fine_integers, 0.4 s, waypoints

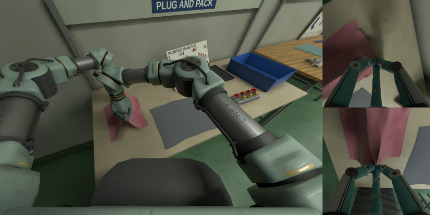R 457 184 126, 0 0 -100, -8 -100 0, 1, tips 0 -13 148, 5 3 148, -6 3 149. L 688 296 126, 23 11 -97, 87 42 26, 0, tips 0 5 147, 6 -4 146, -11 -6 147. Base. Head 0 48. Camera 107 3 602, 66 0 -75, 0 -100 0
45705,18353,12587,-31389,1192,-33,81,0,-1298,14757,495,267,14782,-581,316,14890,68833,29568,12601,15923,25233,3258,8,0,470,14712,578,-407,14613,-1080,-599,14709,0,0,0,7,8384

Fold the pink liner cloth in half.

45660,18374,19429,-31402,1190,-1,877,0,294,13923,-1387,-732,13410,1547,-877,13408,68828,29550,19505,15926,25246,3249,519,0,-1002,13833,-1016,567,13501,878,532,13519,0,5,-3,0,8384
